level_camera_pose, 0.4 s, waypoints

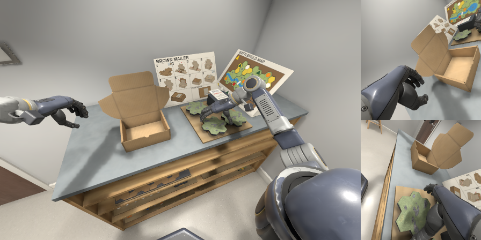R 181 460 479, 0 100 0, -98 0 17, 96, tips 15 -27 114, 21 120 115, 4 121 116, -13 121 112, -28 115 94. L -367 324 348, 6 97 25, -23 26 -94, 28, tips 15 -25 124, 21 -69 125, 4 -68 125, -12 -69 121, -27 -71 109. Base. Head -19 43. Camera 1378, 0 68 73, 100 0 0
R545615370500600500402500517096t500500500i500500500m500500500r500500500l500500500 L408581337506597525477526406028t500500500i500500500m500500500r500500500l500500500 B500500500 E500500

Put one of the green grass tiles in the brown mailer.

R545622370500600500401500517096t500499499l499503497 Li500501500 E501500
